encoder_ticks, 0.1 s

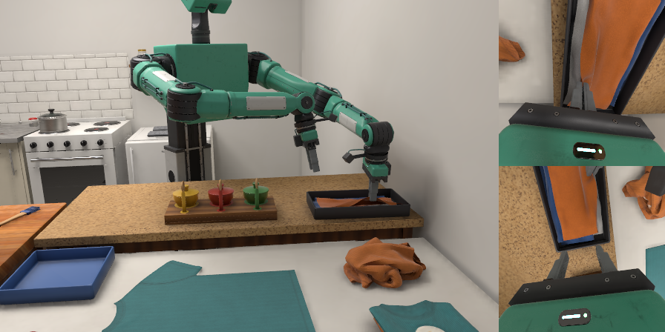R joints 79 10 -90 85 -111 79 20, 622 72 146, 20 9 -97, 82 -56 12, 55. L joints 71 8 -72 33 64 -90 79, 773 181 59, -12 10 -99, -81 56 15, 2. Torso joints 752. Base. Camera 1610 -885 503, -79 56 -25, 58 81 -3
2948,2161,1020,3012,785,2943,2278,55,2854,2141,1234,2423,2779,1020,2945,2,752,0,0,2048

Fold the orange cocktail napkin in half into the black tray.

2948,2161,1020,3012,785,2943,2278,55,2852,2145,1235,2430,2779,1018,2948,28,752,0,0,2048
